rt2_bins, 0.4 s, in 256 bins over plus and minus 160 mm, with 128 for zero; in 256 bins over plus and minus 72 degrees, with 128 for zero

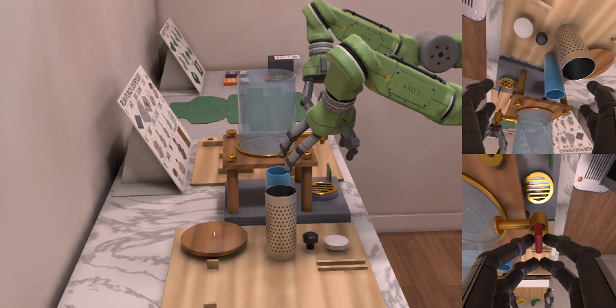R 540 27 231, -6 43 -90, -99 -16 -1, 9, tips 19 -12 147, 18 13 147, -18 8 146, -18 -8 146. L 542 281 233, 26 -44 -86, 86 52 0, 124, tips 19 72 147, 18 -68 146, -18 -71 146, -18 68 146. Base. Camera 483 1518 697, 18 -92 -35, -98 -17 -4

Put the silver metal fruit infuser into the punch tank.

0 129 128 130 128 128 128 190 128 120 128 128 137 128 128 140 129 128 116 129 173 135 119 139 134 120 61 128 119 128 128 141 128 128 142 128 128 116 128 128 128 128
